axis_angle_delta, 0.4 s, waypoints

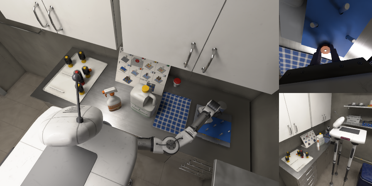R 636 -534 61, -1 1 -100, -84 -54 0, 28. Base. Camera 66 -248 1124, 51 16 -85, 34 -94 3

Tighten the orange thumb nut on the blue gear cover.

position: 0.0 0.0 0.0; rotation: 0.00 -0.01 -1.00 5.0; gripper: 2.0
base: 0.0 0.0 0.0
